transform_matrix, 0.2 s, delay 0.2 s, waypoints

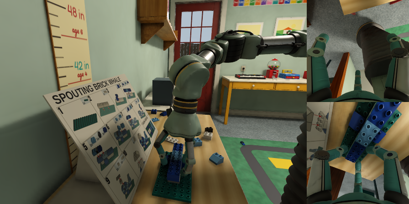R 603 -30 56, 7 4 -100, -97 25 -6, 51, tips 0 -36 147, 27 17 146, -27 17 146. L 345 113 325, 0 0 -100, 10 -100 0, 142, tips 0 82 147, 71 -41 147, -71 -41 147. Base. Camera 676 350 334, -1 -96 -27, -100 1 0
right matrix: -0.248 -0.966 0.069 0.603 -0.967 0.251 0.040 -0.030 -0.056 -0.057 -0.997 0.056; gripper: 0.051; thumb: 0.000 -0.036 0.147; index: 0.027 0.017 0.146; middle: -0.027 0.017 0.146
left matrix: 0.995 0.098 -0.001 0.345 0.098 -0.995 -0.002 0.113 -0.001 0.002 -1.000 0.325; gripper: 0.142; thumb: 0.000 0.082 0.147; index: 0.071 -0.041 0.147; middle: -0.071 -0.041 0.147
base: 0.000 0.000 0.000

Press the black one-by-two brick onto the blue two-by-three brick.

right matrix: -0.116 -0.992 0.047 0.542 -0.993 0.118 0.028 -0.139 -0.033 -0.044 -0.998 0.076; gripper: 0.029; thumb: 0.000 -0.022 0.145; index: 0.018 0.010 0.145; middle: -0.017 0.010 0.145
left matrix: 0.996 0.092 -0.006 0.345 0.092 -0.996 -0.002 0.113 -0.007 0.001 -1.000 0.325
base: 0.000 0.000 0.001
